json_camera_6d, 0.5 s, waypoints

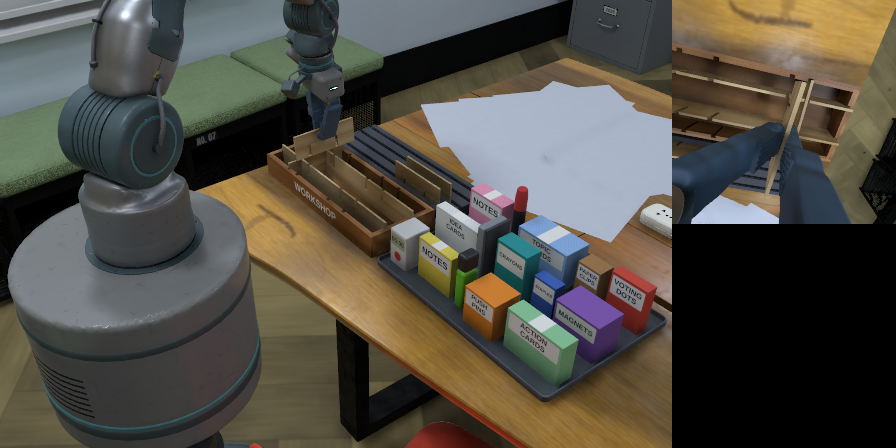R -24 -174 1431, 8 79 61, -50 -50 71, 3. Base. Camera 1556, -3 -81 -58
{"arm": {"position": [-0.024, -0.174, 1.431], "rotation": [-0.863, 0.360, -0.355, -0.500, -0.502, 0.706], "gripper": 0.003}, "base": [0.000, 0.000, 0.000]}

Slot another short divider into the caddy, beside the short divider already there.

{"arm": {"position": [-0.029, -0.164, 1.434], "rotation": [-0.826, 0.395, -0.403, -0.559, -0.476, 0.679], "gripper": 0.000}, "base": [0.000, 0.000, 0.000]}
